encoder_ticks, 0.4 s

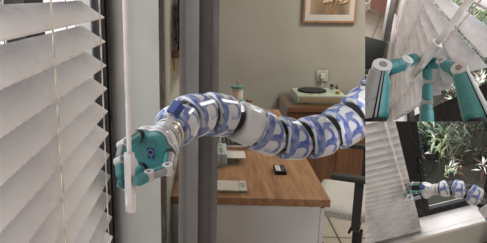R joints -75 18 1 16 56 -18 42, 174 779 1216, -43 88 -18, 90 44 -1, 11, tips 0 -22 145, 7 7 145, -6 7 144. Torso joints 678. Camera -455 1220 1503, 72 -65 -25, -67 -75 0
1199,2254,2062,2225,2686,1838,2531,11,0,-22,145,7,7,145,-6,7,144,678

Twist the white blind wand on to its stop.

1030,2224,2142,2264,2424,1879,2886,0,0,-9,140,0,-5,139,0,-5,138,677
